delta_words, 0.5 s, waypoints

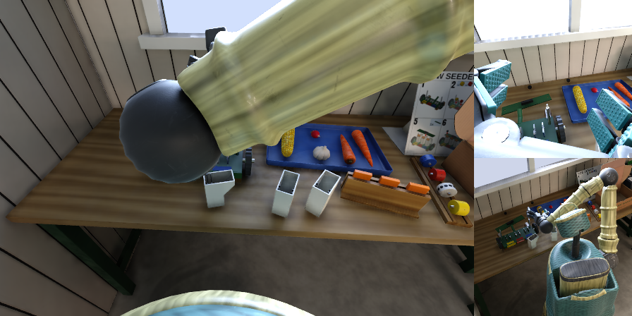R -3 160 369, 22 23 95, 90 34 -29, 112. Base. Camera 495, 0 67 74, 100 0 0

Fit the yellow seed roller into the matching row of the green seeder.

R right 0 B500500483
